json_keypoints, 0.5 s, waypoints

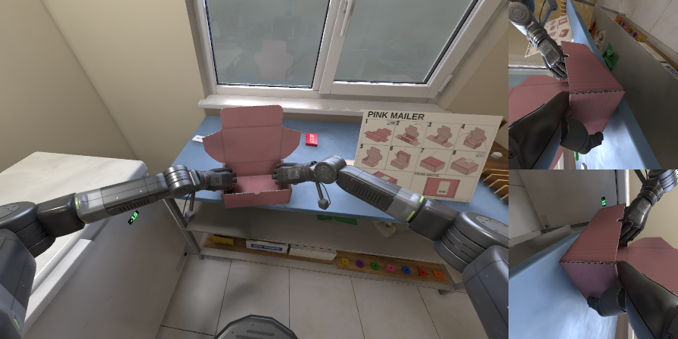R 617 -54 24, 63 6 -78, -12 99 -2, 6, tips 11 41 124, 21 62 124, 4 62 124, -13 63 121, -27 64 109. L 569 178 28, 65 14 -75, -20 98 1, 18, tips 15 -29 124, 21 -63 125, 4 -62 126, -12 -66 121, -27 -65 109. Base. Head 6 38. Camera 127 9 543, 72 8 -69, 11 -99 -1
{"right": {"points": [541.3, -60.8, 117.0, 618.3, -66.4, 24.2, 615.2, -41.0, 23.6], "thumb": [11.4, 41.0, 123.9], "index": [21.3, 61.7, 124.4], "middle": [4.2, 61.7, 124.2], "ring": [-12.6, 62.6, 121.3], "little": [-27.4, 64.0, 108.7]}, "left": {"points": [490.6, 160.8, 117.6, 564.9, 196.6, 28.5, 572.5, 159.1, 27.9], "thumb": [15.1, -29.2, 124.5], "index": [21.1, -63.1, 125.4], "middle": [4.3, -61.8, 125.8], "ring": [-12.5, -65.7, 121.3], "little": [-27.3, -65.3, 109.4]}, "base": [0.0, 0.0, 0.000], "head": [0.106, 0.664]}

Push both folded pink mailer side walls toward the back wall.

{"right": {"points": [540.9, -61.7, 115.2, 618.3, -63.3, 23.0, 615.7, -43.5, 22.6], "thumb": [10.8, 53.0, 119.6], "index": [21.3, 60.6, 124.1], "middle": [4.4, 57.7, 123.3], "ring": [-12.1, 61.6, 120.9], "little": [-27.6, 64.7, 108.8]}, "left": {"points": [490.7, 163.0, 113.9, 567.6, 193.8, 26.1, 572.9, 167.7, 25.6], "thumb": [15.2, -38.6, 124.5], "index": [21.3, -60.0, 125.0], "middle": [4.3, -60.3, 125.0], "ring": [-12.5, -57.9, 121.3], "little": [-27.3, -55.5, 109.4]}}
